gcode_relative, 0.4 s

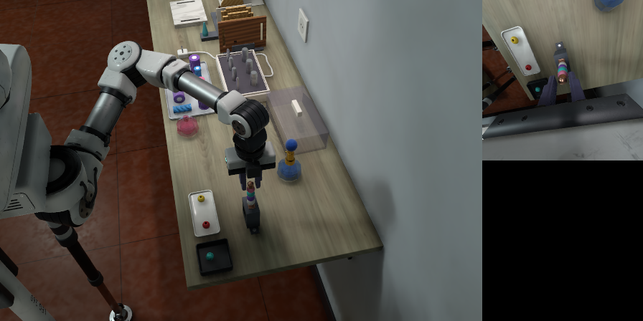R 662 16 160, 0 1 -100, 100 -3 0, 24. Camera 521 -637 1020, 12 64 -76, 98 -21 -3

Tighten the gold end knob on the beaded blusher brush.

G91 G1 X0.0 Y0.0 Z0.0 A0.0 B0.0 C0.0 S0.1
